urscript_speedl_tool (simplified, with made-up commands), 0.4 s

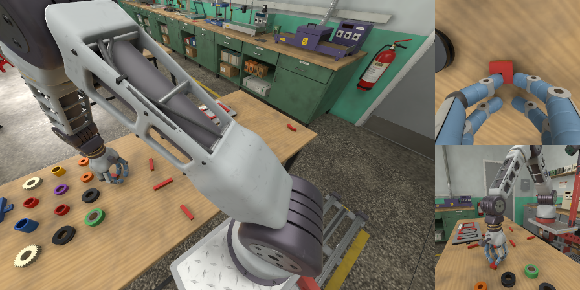R -406 554 336, 3 100 -1, 24 0 97, 11, tips 18 -12 147, 18 14 147, -18 13 147, -18 -15 146. Base. Head -36 47. Camera 574, 0 74 68, 100 0 0

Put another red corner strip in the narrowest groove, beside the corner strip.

speedl(in_tool([0.000, -0.001, 0.002, 0.00, 0.00, 0.00]), a=5)
rq_move(231)
set_thumb([0.000, -0.010, 0.001])
set_index([0.000, 0.007, 0.000])
set_middle([0.000, -0.014, 0.000])
set_ring([0.000, 0.011, 0.000])
set_base([0.000, 0.000, 0.000])
set_head([0.00, 0.00])
